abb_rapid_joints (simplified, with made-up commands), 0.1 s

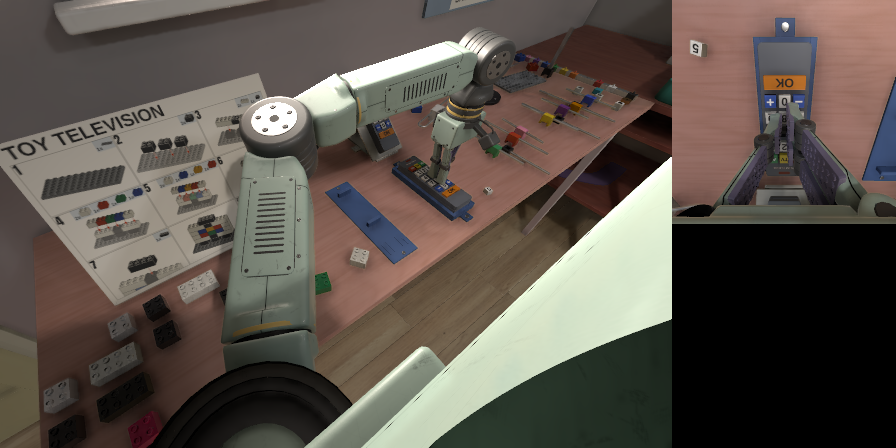R joints 25 101 85 78 81 97 78, 486 -534 62, 0 0 -100, 1 100 0, 5. Torso joints 532. Base. Camera 218 -44 496, 51 -37 -78, -58 -81 0
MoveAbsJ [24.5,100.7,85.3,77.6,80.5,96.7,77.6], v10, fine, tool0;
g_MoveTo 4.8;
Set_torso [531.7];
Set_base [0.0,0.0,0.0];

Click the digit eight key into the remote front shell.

g_MoveTo 0.0;
Set_base [0.0,-0.1,0.0];
